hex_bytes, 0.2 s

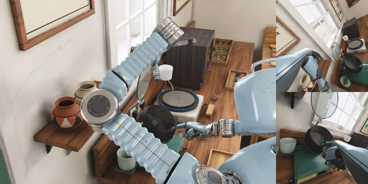R 203 911 1161, -35 93 -11, -49 -8 87, 0, tips 34 119 86, 39 171 124, 6 63 69, -9 58 63, -22 58 57. L 30 462 993, 0 100 0, 41 0 -91, 108, tips 16 -23 126, 25 -155 127, 6 -155 127, -11 -156 122, -28 -156 103. Camera 1091, 0 49 87, 100 1 0

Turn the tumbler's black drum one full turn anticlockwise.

6D38E37A57FF800802FFF8008008007EA7D28118008008008008008008008008008047FE800800800802000800800800800800800800800800800800800800800800
